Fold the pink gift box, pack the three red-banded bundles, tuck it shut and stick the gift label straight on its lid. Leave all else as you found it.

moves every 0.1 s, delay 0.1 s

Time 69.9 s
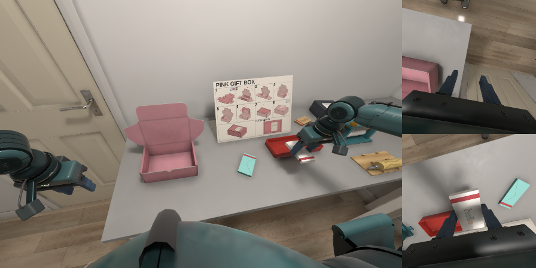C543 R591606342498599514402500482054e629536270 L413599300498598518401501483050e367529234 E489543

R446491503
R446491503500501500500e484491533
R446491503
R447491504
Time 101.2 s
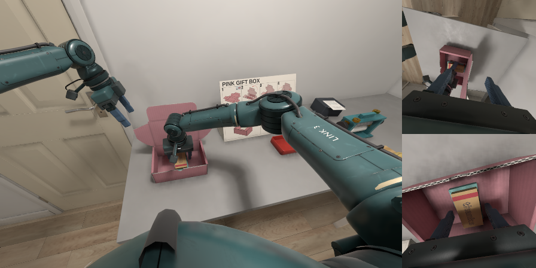C543 R477627348497599514402500481077e547546321 L436575355529596506479500598077e395523281 E489543

R503485500
R512472500
R522462499e528474503
R533462498e536473502
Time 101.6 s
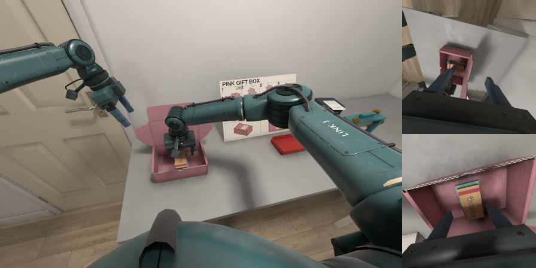C543 R484614348497599514402500481077e554540322 L436576355529596506479500598077e395523281 E489543

R540466496500497500500e543476498
R533467498500485501500
R523465501501471502500
R517464502502465503500
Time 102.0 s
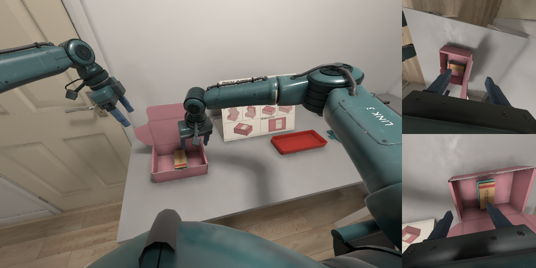C543 R496601348492599514408499460077e571531321 L436575355529596506479500598077e395523281 E489543

R517465502502464504500e531488491
R517465501502464504500e529489490
R516465501502464504500e527490489
R517465501503464503500
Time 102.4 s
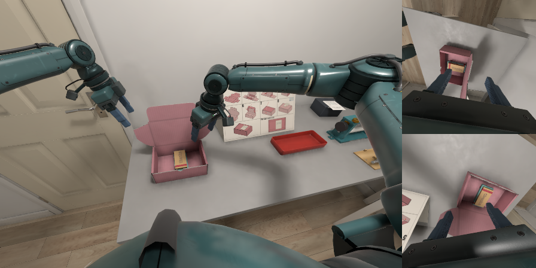C543 R503586349481598510441496419077e584526316 L436576355529596506479500598077e395523281 E489543

R516466505503464503500
R513477520502465503500
R509491538502466503500
R507499550503466503500e477508511
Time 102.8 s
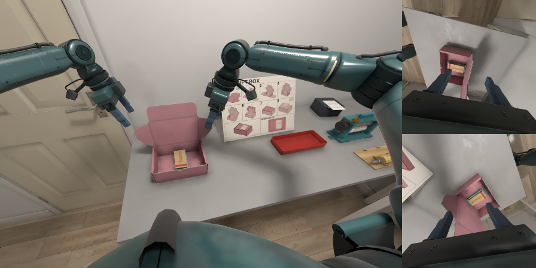C543 R509576357474596501489498401077e587527316 L436575355529596506479500598077e395523281 E489543

R506501550503468503500e470505512
R504501531502480502500
R501501511501493501500
hold
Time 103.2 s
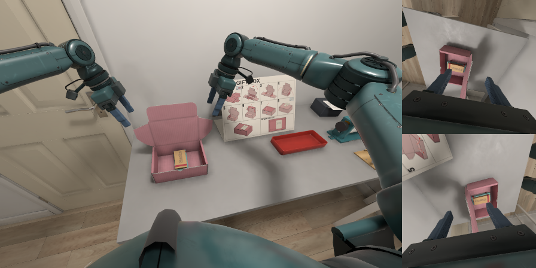C543 R511577371471596494519499402077e579529319 L436576355529596506479500598077e395523281 E489543

R500500500501500500500
R500502500501500500460 L500502501500500500460
R497512500500500500460 L504511501500500500460
R494522499500500500460 L508522502500500500460
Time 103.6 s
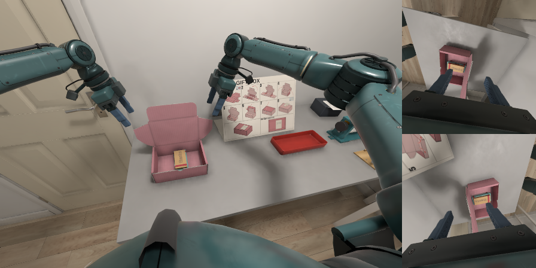C543 R511578371471596495519500402067e579530319 L437577355529596506479500598064e395524282 E489543

R492528499500500500460 L509528503500500500460
R492528500500500500460 L508528503500500500460
R493528500500500499460 L508527502500500500460e505509505
R493526500500500500460 L508526502500500500463
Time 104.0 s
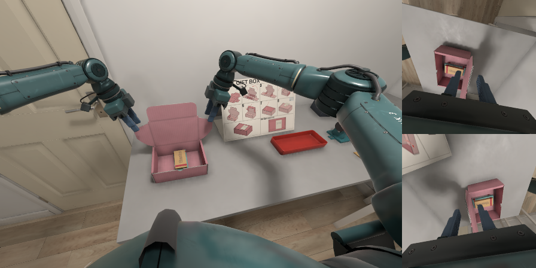C543 R507591370472596494519500402031e576535320 L441589356529596505479501598028e397530284 E489543

R495516500 L506516502
hold
hold
hold
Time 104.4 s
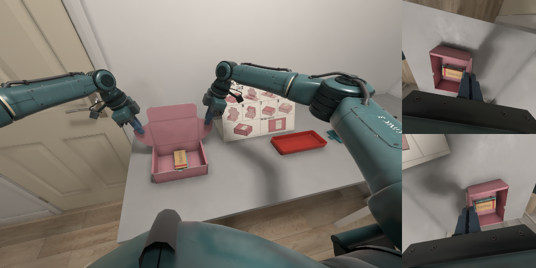C543 R506595370471596494520500402002e575538320 L442594357529596506479501598002e399532285 E489543

hold
hold
R500500500
R501500499
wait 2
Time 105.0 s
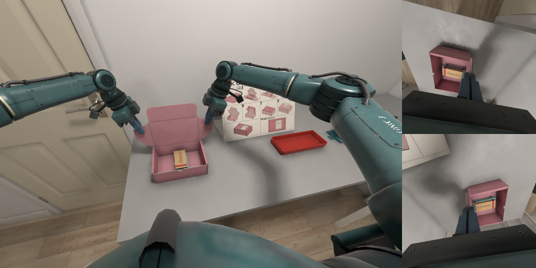C543 R506595370471596494520500402002e576537320 L442594357529596506479500598002e398532285 E489543

hold
R501500498500508500500 L500500497500492500500
R501500496500517500500 L501500495500484500500
R501500493499525499500e515493496 L502499493500476500500
R501500491499530499500e513491496 L503499493500470500500
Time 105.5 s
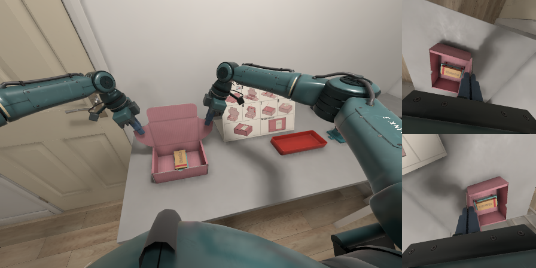C543 R506595369471596501498500400002e580537319 L443594355527596512459500591002e395530282 E489543

R499501491499533499500e512491496 L504500493500466500500e493486492
R498501490499535499500 L506500492500464500500e496484494
R497501490500536499500 L507499493501464500500e500483497
R497502490501536500500 L507500493502465500500e503484499
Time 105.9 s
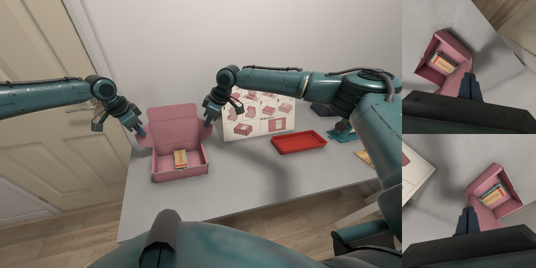C543 R505595365473595514456501410002e584532317 L445594352519596522424500565002e393524280 E489543

R496503489502536501500 L508501492504465500500
R497504489504534502500 L509502492507466500500
R497506488507533503500 L509504491510467500500
R498509486510532505500 L509506489513469499500
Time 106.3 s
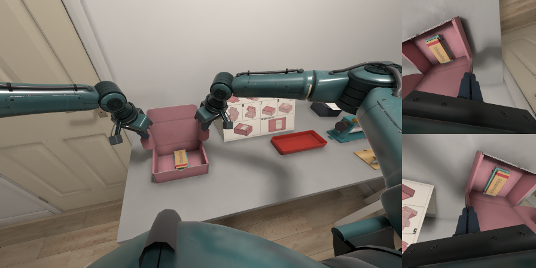C543 R503595361481593533419503442002e584530317 L449594349505593536402497521002e396518280 E489543

R499512485513529506500 L508509487517472499500
R500515484516525508500 L507512486520475499500
R502519485519519508500 L505515486523481499500
R504521486521513508500 L504518486525488500500
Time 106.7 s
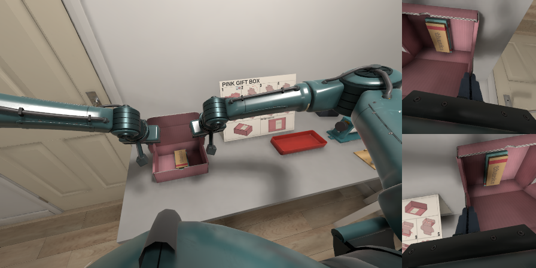C543 R501598354486579560403501477002e581535318 L453598344488580559401498483002e399521284 E489543

R506523488522508506500 L502520486525493502500e510533513
R506524490522504504500 L501521488524497503500e510542511
R507526492523503504500 L501522489524499503500
R506526493522503504500e484536498 L500522490524499503500e505562499
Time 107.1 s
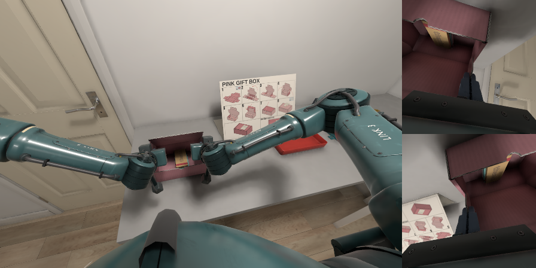C543 R501606348483550585402496482002e577550318 L455605338481551584403502477002e404537289 E489543

R505524496520503503500e485536495 L500521492522499503500e501565492
R504520498517503502500e492537491 L499518494518499502500e500553488
R504513500509502501500e498526492 L499511496510499501500e500530491
R504507501 L499505497503500500500
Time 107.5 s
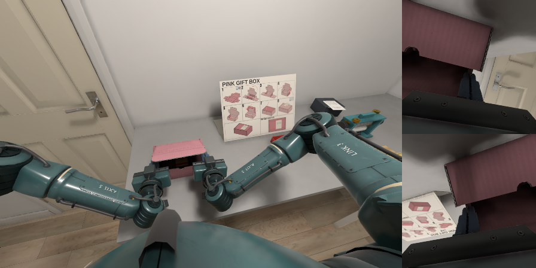C543 R502614345481522596402495481002e574563315 L455613336478523595403504477002e406559286 E489543

hold
hold
L498501498499500499540
L498501498499500499540e494505494
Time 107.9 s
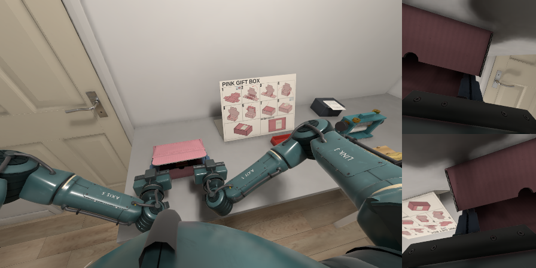C543 R502614345480521596402495481002e574563315 L455613335478522595403504477003e406559286 E489543

L499501498500500499540e493509492
L500501498500500500540e495509493
L501500495500500500540e496508494
L501498489500500500540e495508493
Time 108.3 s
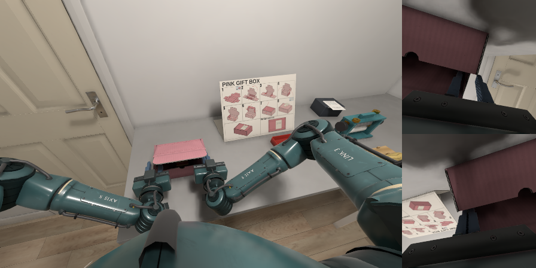C543 R503614345481521596402495482002e574563315 L455613334478522595403505477039e403562283 E489543

L497493478500500500540e487511486
L490488470500500500540e478513476
L473489473500500500540e463509463
L458494484498500500540e454499453
